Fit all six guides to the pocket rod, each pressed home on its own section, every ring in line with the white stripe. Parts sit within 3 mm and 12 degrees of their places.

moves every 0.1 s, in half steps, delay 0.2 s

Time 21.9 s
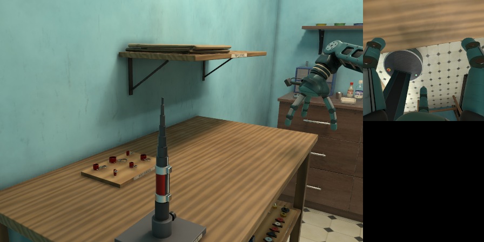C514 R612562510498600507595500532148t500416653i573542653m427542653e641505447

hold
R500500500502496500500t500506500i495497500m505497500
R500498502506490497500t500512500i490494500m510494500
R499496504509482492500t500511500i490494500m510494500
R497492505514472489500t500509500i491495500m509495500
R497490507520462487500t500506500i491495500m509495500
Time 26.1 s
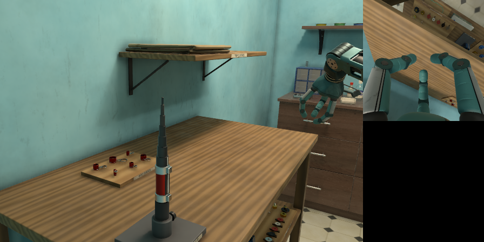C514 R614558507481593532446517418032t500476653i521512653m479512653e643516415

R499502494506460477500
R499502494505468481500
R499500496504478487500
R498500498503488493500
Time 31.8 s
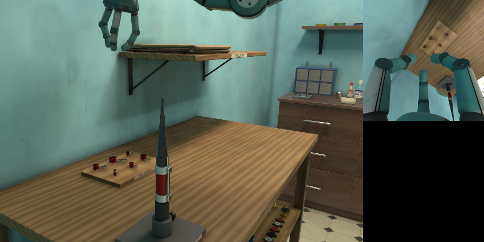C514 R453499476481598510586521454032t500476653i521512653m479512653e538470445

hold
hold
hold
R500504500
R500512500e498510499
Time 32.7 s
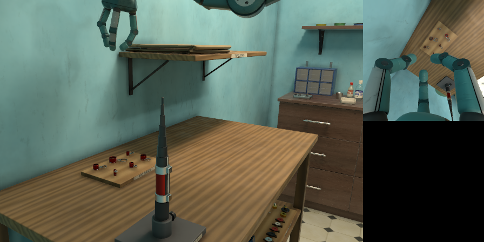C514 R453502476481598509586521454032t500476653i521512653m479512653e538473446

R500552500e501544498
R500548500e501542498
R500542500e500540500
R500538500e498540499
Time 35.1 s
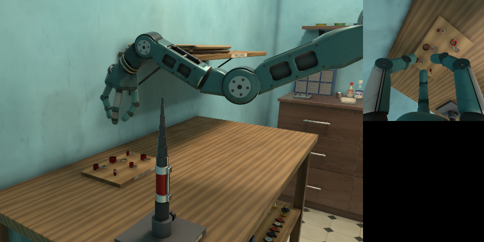C514 R453556476481598509586521454032t500476653i521512653m479512653e538526446

R500540500e498542499
R500538500e498540499
R500532500e498538499
R500522500e498528499
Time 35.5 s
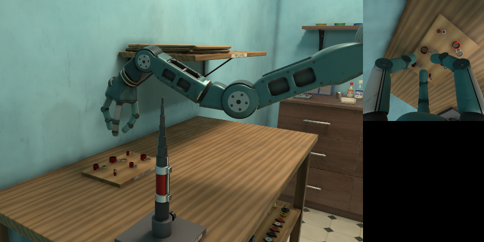C514 R453565476481598509586521454032t500476653i521512653m479512653e538535446

R503514499e498518499
hold
R500502500
hold
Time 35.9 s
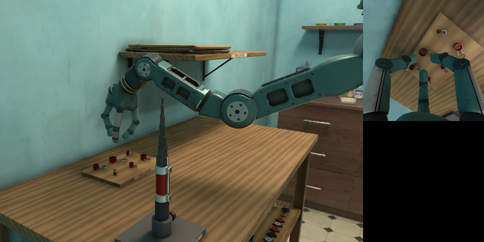C514 R453568476481598509586521454032t500476653i521512653m479512653e538539446

hold
R498510499501500498500
R492520497
R486534497500502500500
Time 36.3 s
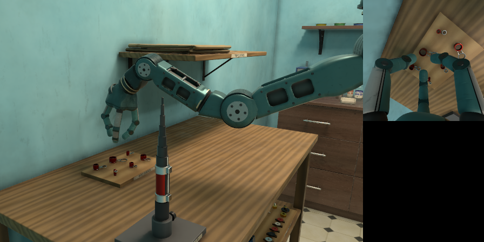C514 R453568476482598510586521454032t500476653i521512653m479512653e538539446

R482544498500504500500
R485550499
R490548499502502501500
R496540499
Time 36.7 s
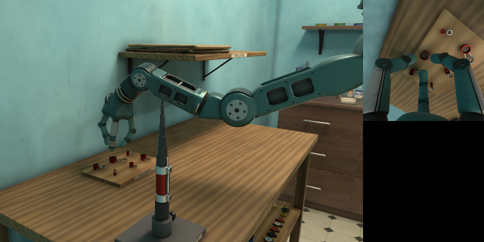C514 R449577476482598510586520453032t500476653i521512653m479512653e537537445

R500528500
R502522501
R502518501t500503500i497499500m503498500
R500512500t500505500i496497500m505497500
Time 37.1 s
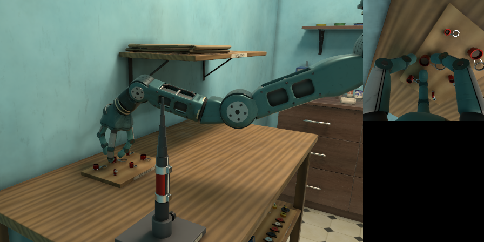C514 R449584476482598511585521452032t500476653i521512653m479512653e538539444

Rt500505500
R500502500t500505500i495497500m505497500
Rt500505500i495497500m505497500
Rt500500499i495497500m502499500
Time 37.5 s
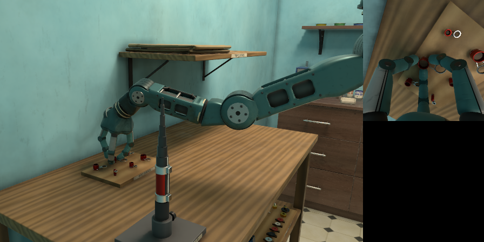C514 R449585476482598511585521452021t500481653i517510653m484509653e538539444

Rt500503499i496498498m504498498
Rt500507497i492495495m509495495
Rt500511495i488493492m513492492
R500496500
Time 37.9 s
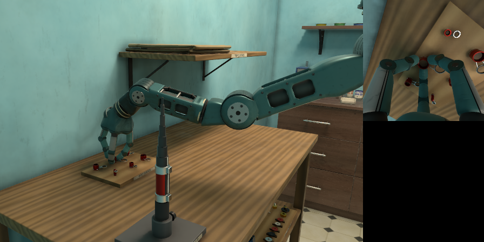C514 R449585476482598511585521452019t500482653i515509653m485509653e538539444

R500488500
R500476500
R500470500
R500470500
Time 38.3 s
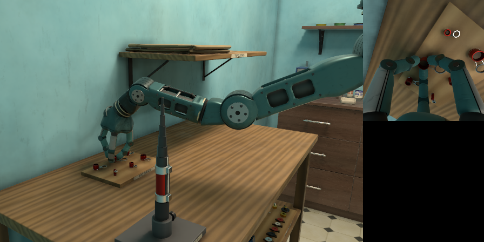C514 R449583476482598511585521452017t500483652i515509652m486508652e538539444

R500476500
R500484500
hold
hold
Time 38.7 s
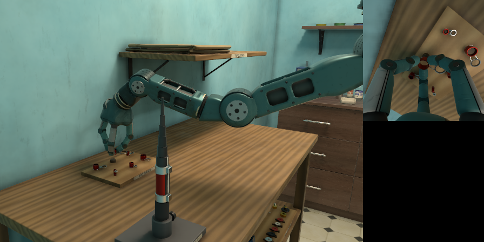C514 R449578476482598511585521452017t500483652i515509652m486508652e537538444

hold
R501496490497502501500
R505490479497504503500
R512480460496508505500
R518472443494512506500
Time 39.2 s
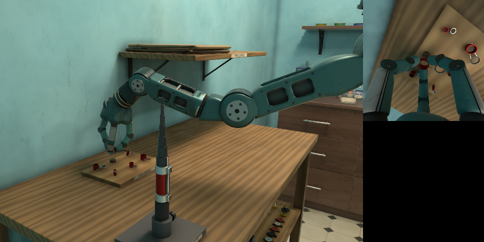C514 R449577474481598510584521451017t500483652i515509652m486508652e538539443

R525464428492514510500
R529458421492516512500
R533456416490518511500
R534462414488518511500
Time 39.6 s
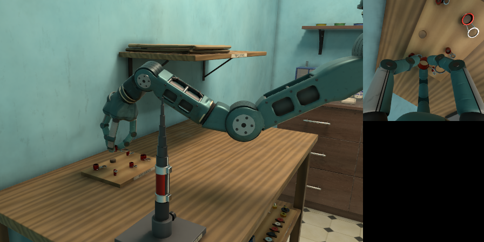C514 R454569459475596507577525442017t500483652i515509652m486508652e541547436

R537482411488518511500
R538502409490516511500
R534516421492514510500
R529524436493512508500
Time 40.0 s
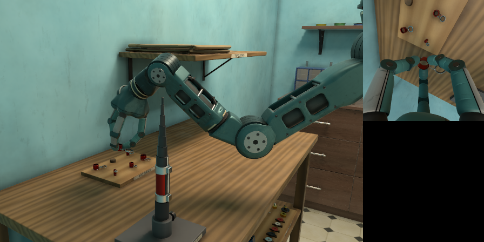C514 R462565441466594503567526430017t500483652i515509652m486508652e545555426

R519522456494508504500
R514514471497504503500
R507506486497502501500
hold
